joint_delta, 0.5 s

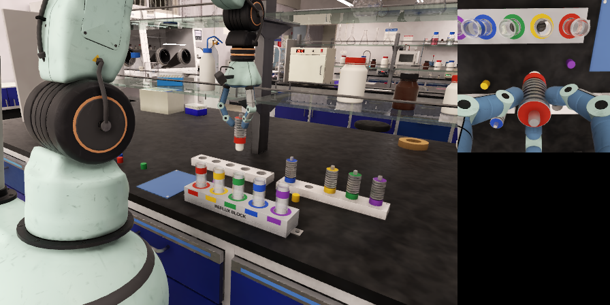R joints 5 2 116 1 52 -64, 378 -31 1035, 1 0 -100, 52 86 0, 26, tips 0 -20 146, 19 11 146, -18 10 146. Torso joints 260. Base. Camera -284 -437 1205, 79 53 -31, 56 -83 2

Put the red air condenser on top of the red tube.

R382431623480450628485t500510496i487493494m514492493
